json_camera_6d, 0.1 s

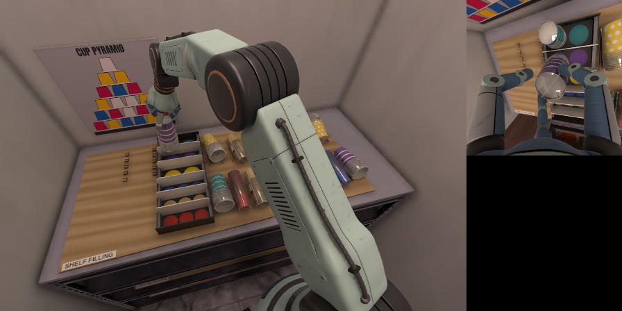R -255 -132 742, -34 46 82, 82 57 2, 51, tips 0 -29 145, 33 15 147, -33 14 146. Base. Camera 737, 0 -66 -75
{"arm": {"position": [-0.255, -0.132, 0.742], "rotation": [0.457, -0.678, 0.575, 0.822, 0.569, 0.018], "gripper": 0.051, "thumb": [0.000, -0.029, 0.145], "index": [0.033, 0.015, 0.147], "middle": [-0.033, 0.014, 0.146]}, "base": [0.000, 0.000, 0.000]}

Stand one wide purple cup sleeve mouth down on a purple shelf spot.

{"arm": {"position": [-0.277, -0.128, 0.759], "rotation": [0.452, -0.681, 0.575, 0.814, 0.579, 0.045], "gripper": 0.037, "thumb": [0.000, -0.029, 0.145], "index": [0.022, 0.013, 0.145], "middle": [-0.023, 0.013, 0.144]}, "base": [0.000, 0.000, 0.000]}
